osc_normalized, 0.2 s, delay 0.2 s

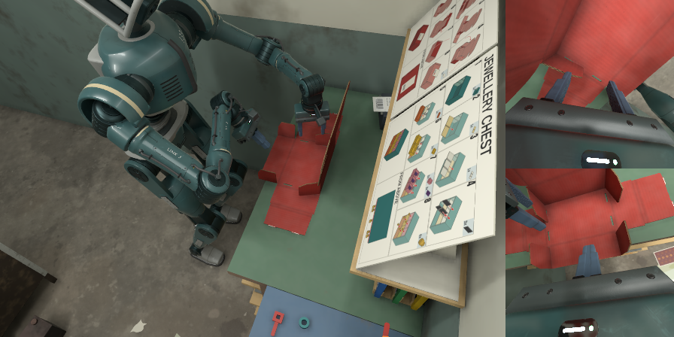R 358 21 105, 63 -2 -77, -2 -100 0, 0. L 486 140 78, 2 0 -100, -93 -36 -2, 66. Base. Camera 676 -691 1041, -28 52 -81, 93 34 -11

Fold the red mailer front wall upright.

[-0.088, 0.227, -0.167, 0.001, -0.048, 0.005, 1.00, 0.010, 0.001, 0.000, 0.000, 0.000, 0.000, -0.20, 0.000, 0.000, 0.000]
